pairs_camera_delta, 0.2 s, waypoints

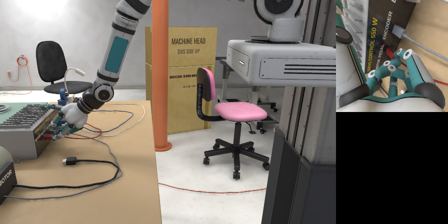R -423 81 975, -76 63 14, 57 76 -31, 88, tips 0 -119 127, 15 1 147, -13 -17 93, -3 15 147, 12 4 124. Camera 452, 1 -95 -32

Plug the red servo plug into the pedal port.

position x=-12 y=-3 z=-2 rotation rx=+0.0 ry=-0.3 rz=+0.8 grip=-2 thumb thumb_x=+0 thumb_y=-1 thumb_z=+0 index index_x=-3 index_y=-4 index_z=+0 middle middle_x=+0 middle_y=+0 middle_z=+0 ring ring_x=-4 ring_y=-4 ring_z=+0 little little_x=+1 little_y=+0 little_z=-1
